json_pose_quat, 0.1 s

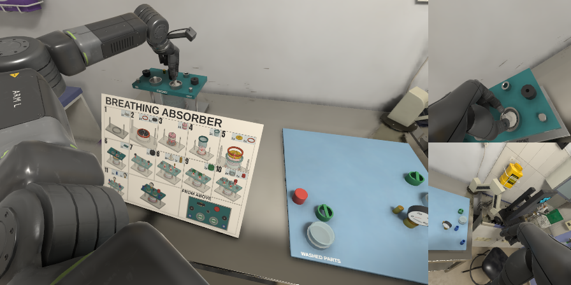R 365 -385 484, 0 0 -100, 100 0 0, 96, tips 15 -12 123, 21 106 124, 4 106 125, -13 107 122, -28 104 102. L 484 625 196, 0 2 -100, -81 -59 -1, 5, tips 16 -33 125, 16 -60 126, 7 -45 63, -10 -43 56, -22 -42 51. Base. Head 41 45. Camera 53 55 549, 53 46 -71, 66 -75 0
{"right": {"position": [0.365, -0.385, 0.484], "rotation": [0.000, 0.707, 0.707, 0.000], "gripper": 0.096, "thumb": [0.015, -0.012, 0.123], "index": [0.021, 0.106, 0.124], "middle": [0.004, 0.106, 0.125], "ring": [-0.013, 0.107, 0.122], "little": [-0.028, 0.104, 0.102]}, "left": {"position": [0.484, 0.625, 0.196], "rotation": [0.006, -0.892, 0.453, 0.006], "gripper": 0.005, "thumb": [0.016, -0.033, 0.125], "index": [0.016, -0.060, 0.126], "middle": [0.007, -0.045, 0.063], "ring": [-0.010, -0.043, 0.056], "little": [-0.022, -0.042, 0.051]}, "base": [0.000, 0.000, 0.000], "head": [0.720, 0.787]}

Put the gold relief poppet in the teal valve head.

{"left": {"position": [0.487, 0.597, 0.220], "rotation": [0.006, -0.882, 0.472, 0.005], "gripper": 0.017, "thumb": [0.016, -0.022, 0.125], "index": [0.015, -0.071, 0.126], "middle": [0.007, -0.042, 0.067], "ring": [-0.010, -0.040, 0.059], "little": [-0.021, -0.040, 0.056]}, "base": [0.000, 0.000, -0.001]}
